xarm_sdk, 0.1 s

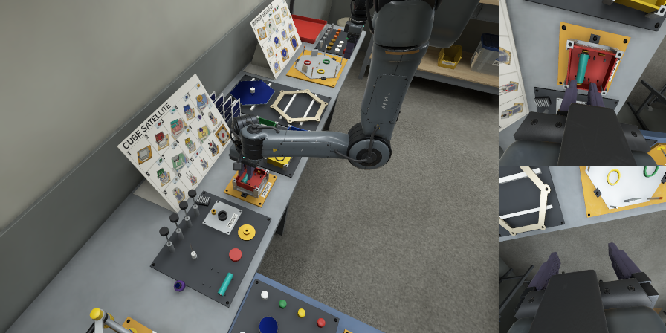R 170 -441 215, 0 0 -100, 0 -100 0, 94. L 328 293 84, 0 1 -100, -100 0 0, 24. Base. Camera 47 858 862, 28 -59 -76, -90 -43 0
right.set_servo_cartesian([170.4, -441.1, 215.5, -180.0, -0.1, 0.1])
right.set_gripper_position(850)
left.set_servo_cartesian([328.0, 293.4, 84.1, -179.8, 0.7, -89.9])
left.set_gripper_position(213)
base.move(0.0, 0.0, 0.0)

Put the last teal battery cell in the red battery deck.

right.set_servo_cartesian([170.3, -440.3, 215.2, -179.9, -0.1, 0.1])
left.set_servo_cartesian([313.4, 340.7, 85.9, -180.2, 0.9, -89.9])
left.set_gripper_position(240)
